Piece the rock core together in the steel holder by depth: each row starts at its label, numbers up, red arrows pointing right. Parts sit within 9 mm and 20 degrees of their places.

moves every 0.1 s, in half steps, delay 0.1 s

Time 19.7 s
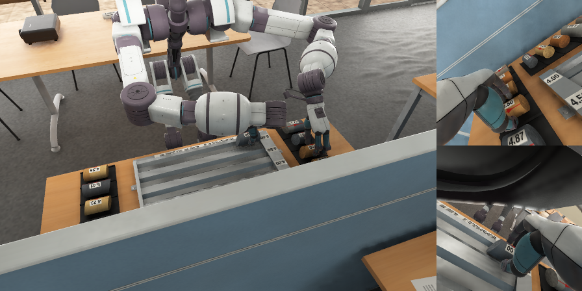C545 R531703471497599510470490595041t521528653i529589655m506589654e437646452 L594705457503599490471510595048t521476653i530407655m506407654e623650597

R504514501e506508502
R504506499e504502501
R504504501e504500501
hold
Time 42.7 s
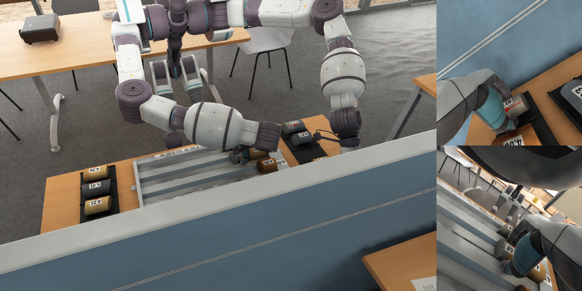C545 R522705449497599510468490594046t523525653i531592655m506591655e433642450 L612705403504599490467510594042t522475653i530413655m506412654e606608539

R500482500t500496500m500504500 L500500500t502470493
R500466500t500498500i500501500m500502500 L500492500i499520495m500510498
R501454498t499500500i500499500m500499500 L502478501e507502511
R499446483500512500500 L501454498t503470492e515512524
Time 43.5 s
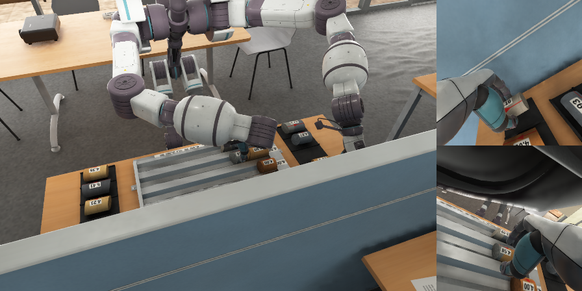C545 R521691436499599510501490599050t522523653i530593655m506592655e427636448 L608690405503599490467510594041t521474653i529413655m505413655e611609546

R485494396501576498500e444500492 L396476548e509474530
R487496399499578497500e441504493 L383490556e505482525
R489498400498578499500e441502493 L380492558e507486517
R487502399498578499500e441500495 L380494558e501486511
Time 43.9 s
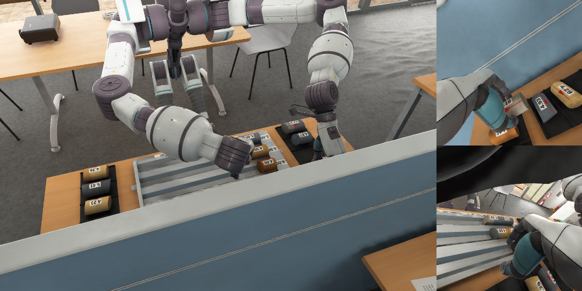C545 R519690414504599510554490584049t522523653i530593655m506592655e416636447 L585687416504599489467511594041t521474653i529413655m505413655e612605552

R489504400497576497500e442500496 L380498560e497486501
R490504408497570497500e446498497 L380496558e496486494
R491508424497560497500e456498498 L380498558502502501500e491490489
R493514445497544497500 L380500560e485488476
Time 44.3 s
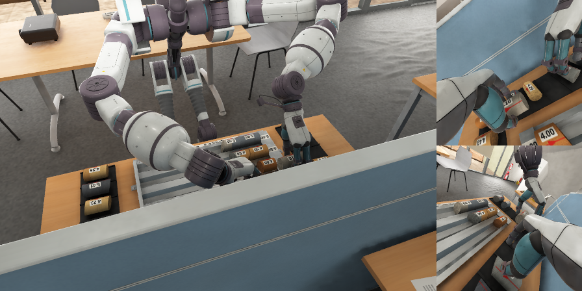C545 R517691395508599506587490547049t522523653i530593655m506592655e407635446 L560686427504599489468511594041t521474653i529413655m505413655e612603551

R496516461496530499500 L380500558e484488472
R498512480498516499500 L380502558e475484460
L382504558e469486452
L382504558e467488447
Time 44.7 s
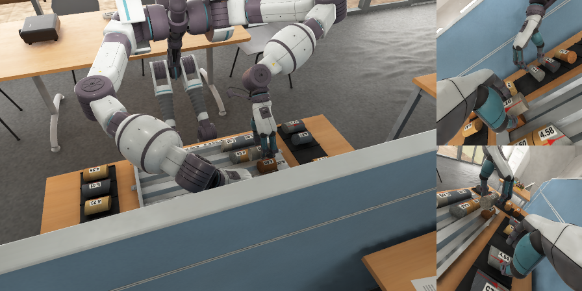C545 R517693389509599505593490534049t522523653i530593655m506592655e404636446 L534687439504599489468512594041t521474653i529413655m505413655e607601544

L380502558e459490438
R500500500498500499500 L380504558e451486431
L383506556e446486428
L395506550502502501500e443490431
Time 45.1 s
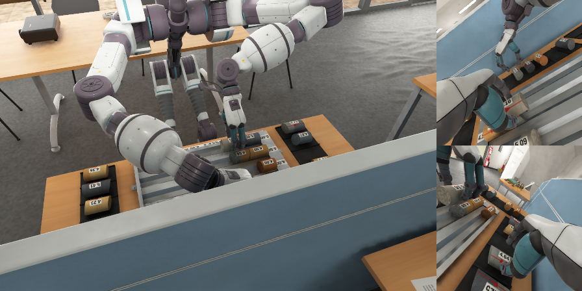C545 R516693389510599504593490535049t522523653i530593655m506592655e404636446 L509688451503599489468512594041t521474653i529413655m505413655e598598530

L410508544t502471492i500521494e446494438
L434510533
L455510521
L477506512
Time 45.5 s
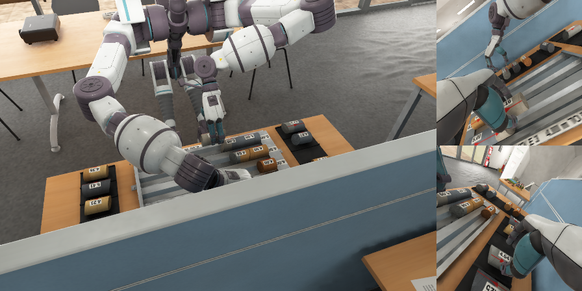C545 R516693389510599504593490535049t522523653i530593655m506592655e404636446 L494690458503599489469511594041t521474653i530413655m505413655e589598519

hold
L500498500502500501500
hold
hold
